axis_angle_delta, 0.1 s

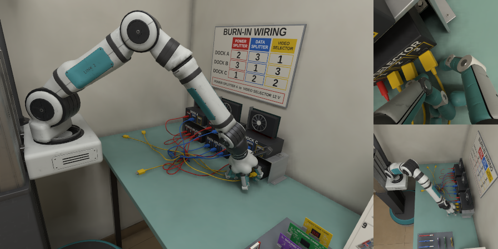R 652 -335 820, 54 0 -84, -84 0 -54, 39, tips 0 28 100, 21 -6 146, 16 22 108, -16 22 108, -20 -6 147. Base. Camera 16 -758 1305, 56 75 -36, 81 -58 6

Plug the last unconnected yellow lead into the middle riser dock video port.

position: 0.1 -0.1 0.1; gripper: 3.8; thumb: 0.0 0.0 0.0; index: 0.0 0.0 0.0; middle: 0.0 0.0 0.0; ring: 0.0 0.0 0.0; little: 0.0 0.0 -0.1
base: 0.0 0.0 0.0
